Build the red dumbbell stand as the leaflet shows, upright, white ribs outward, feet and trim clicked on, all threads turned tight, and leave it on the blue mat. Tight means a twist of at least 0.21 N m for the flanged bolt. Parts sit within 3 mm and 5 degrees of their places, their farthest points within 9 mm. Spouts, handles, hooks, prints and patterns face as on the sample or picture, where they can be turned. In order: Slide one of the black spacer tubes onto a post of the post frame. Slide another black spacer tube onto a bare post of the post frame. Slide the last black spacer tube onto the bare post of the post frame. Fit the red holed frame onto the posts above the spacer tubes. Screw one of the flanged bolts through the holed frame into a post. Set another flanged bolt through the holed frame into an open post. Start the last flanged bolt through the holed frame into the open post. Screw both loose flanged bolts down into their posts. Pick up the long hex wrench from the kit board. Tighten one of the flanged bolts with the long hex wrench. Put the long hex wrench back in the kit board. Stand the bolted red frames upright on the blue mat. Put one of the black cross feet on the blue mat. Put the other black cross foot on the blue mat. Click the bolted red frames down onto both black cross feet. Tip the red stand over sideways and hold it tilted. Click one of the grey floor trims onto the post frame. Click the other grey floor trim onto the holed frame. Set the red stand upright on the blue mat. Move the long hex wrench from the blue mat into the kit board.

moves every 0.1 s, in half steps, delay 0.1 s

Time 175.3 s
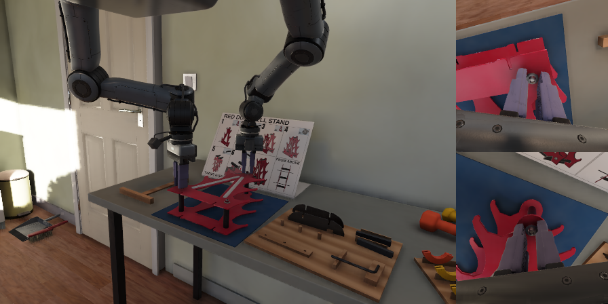C514 R521579498500600500599500516016e548474439 L468579456500600500430500571017e395506472

R501502497500452500500 L499502498500454500500
R500500500500478500500 L500500500500478500500
hold
R500500500
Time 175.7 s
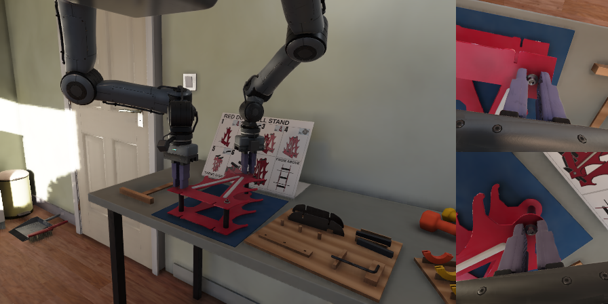C514 R521579498500600500593500537016e548472440 L468579456500600499416500554017e394507468

hold
R500500500500502500484 L500500500500502500484
R500500500500508500500 L500500500500508500500
R500500500500516500500 L500500500500516500500
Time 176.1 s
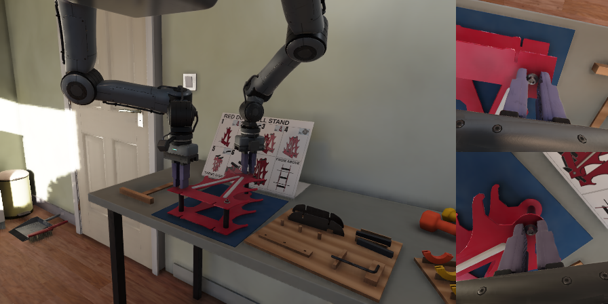C514 R521579498500600500594500535014e548473440 L468579456500600499417500556017e394507469

R500500500500532500500 L500500500500532500500
R503500501500550500500 L500500500500550500500
R503500501500574500500 L500500500500574500500
R503500501500596500500 L500500500500594500500e515480552
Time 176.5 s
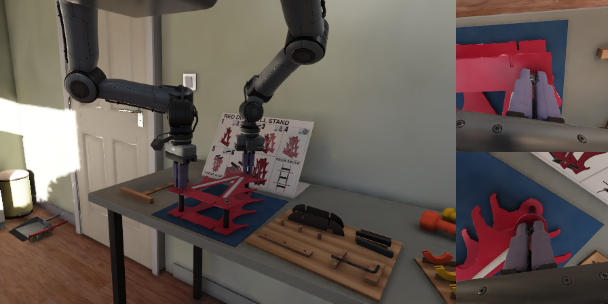C514 R520579497500600500600500497008e547475438 L467579456500600500445500583009e395505474

R503500501500604500500 L502500499500604500500
R503500501499606498500 L502500499500604500500
R503500501499606498500 L502500499500604500500
R503500501500606500500 L501500497500604500500
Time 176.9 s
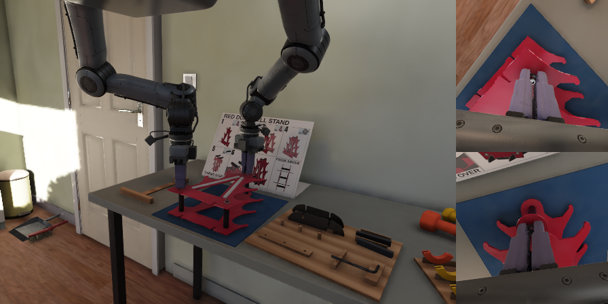C514 R520579497500600500567500426008e546480435 L467579456500600500521500598009e399501485

R503500501500606500500 L501500497500606500500
R503500501499604498500 L501500497500606500500
R503500501499604498500 L501500497500604500500
R503500501499606498500 L500500496500604500500
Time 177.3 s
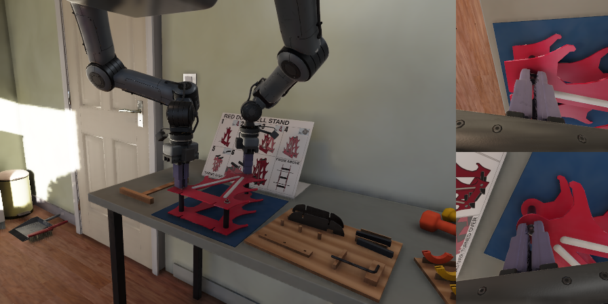C514 R520579498500600500493500400008e544485431 L468579457500600500585500553009e403496492

R502500499499606498500 L500500496500606500500e523476535
R502500499500606500500 L500500496500606500500
R502500499500606500500 L500500496500606500500
R502500499499606498500 L500500496500606500500
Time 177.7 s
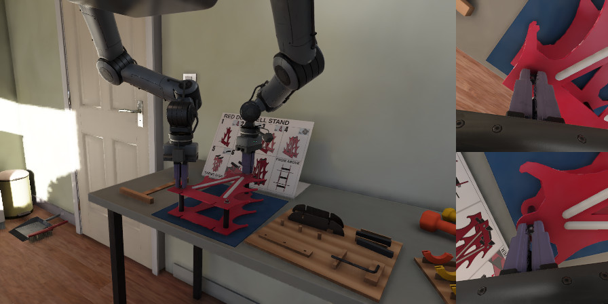C514 R521579498500600500423500437008e540491427 L468579457500600501597500475009e409491499

R500500500499606498500 L498500497498604501500
R500500500500604500500 L497498495498604501500
R499500498500604500500 L497498495500606500500
R497498499500606500500 L498498497500606500500
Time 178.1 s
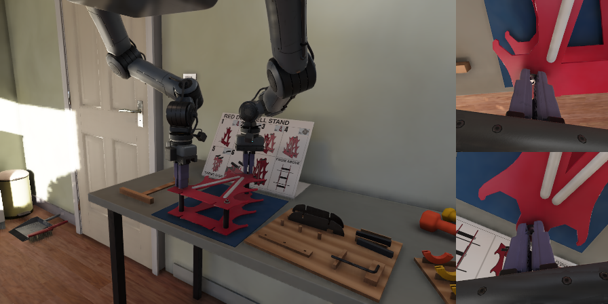C514 R521579498500600499401500512008e535496422 L468579456501600500550500413009e415486505

R497498499500606500500 L496498498501606502500
R498500501500604500500 L496498498501604502500
R498498501500604500500 L497498499501604502500
R498498501500604500500 L497498499500606500500e544466518
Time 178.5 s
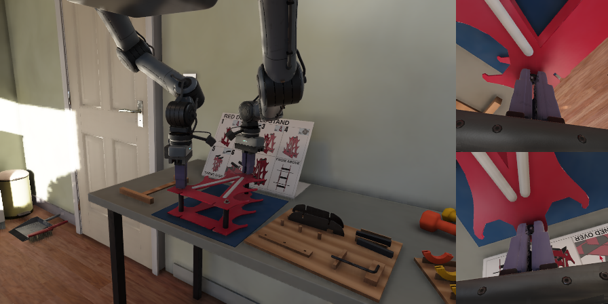C514 R521579497500600499441500580008e528502415 L468579456501600500473500404009e422480509

R498498501500604500500 L497498499500606500500
R497498502500606500500e475512482 L497498499501606502500
R498498504500606500500 L498498501501604502500
R498498504500604500500 L500498500500604500500
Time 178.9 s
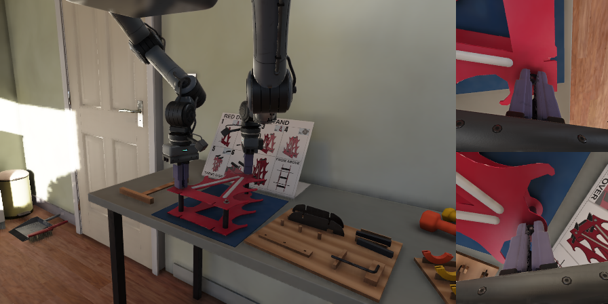C514 R521579497500600499517501598008e522505411 L468579456500600500412500453009e432472512

R498498504500604500500 L500498500500606500500
R498498504500600500500 L500498500500602500500
R498498504502576499500 L500498500500576500500
R499498505502546499500 L501498502500546500500
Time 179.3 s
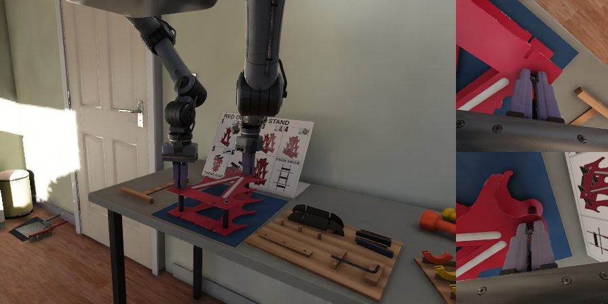C514 R521579497500600499578501563008e517506409 L467579456500600499403500522009e441465512

R499498505502520499500 L501498502500522500500
hold
hold
hold
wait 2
